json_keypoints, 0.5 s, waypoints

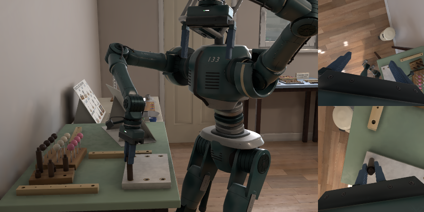R 457 -36 107, 14 -1 -99, -9 -100 0, 21. L 451 352 508, 20 8 -98, 42 -91 1, 110. Base. Camera 1102 1010 567, -59 -78 -21, -80 60 -2
{"right": {"points": [440.4, -34.7, 225.9, 458.4, -16.0, 107.0, 454.9, -56.4, 107.0]}, "left": {"points": [427.7, 341.8, 625.2, 478.8, 292.8, 508.5, 423.9, 410.7, 507.4]}, "base": [0.0, 0.0, 0.000]}

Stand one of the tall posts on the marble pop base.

{"right": {"points": [440.9, -35.9, 221.8, 460.0, -10.0, 103.2, 455.0, -63.3, 102.8]}, "left": {"points": [427.8, 341.7, 624.4, 479.0, 292.8, 507.7, 423.7, 410.5, 506.6]}, "base": [-0.7, 0.0, 0.000]}
